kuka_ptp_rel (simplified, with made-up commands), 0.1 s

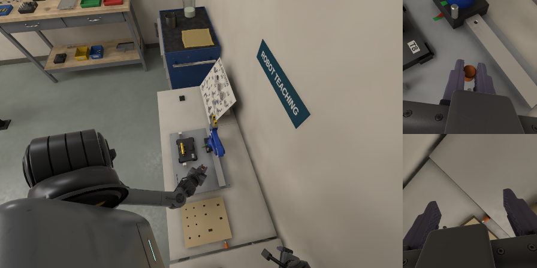R joints -7 9 -17 105 22 -94 46, 390 -221 971, 6 -7 -100, -77 -64 0, 94. L joints -22 10 -25 81 44 -17 28, 337 299 841, 66 39 -64, 51 -86 -1, 18. Torso joints 666. Base. Head 61 61. Camera 191 57 1781, 23 42 -88, 88 -48 0

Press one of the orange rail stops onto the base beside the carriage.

L: PTP_REL {A1 3.43, A2 -1.34, A3 1.55, A4 -3.55, A5 0.32, A6 -0.20, A7 0.55}
L: GRIP(0.0)
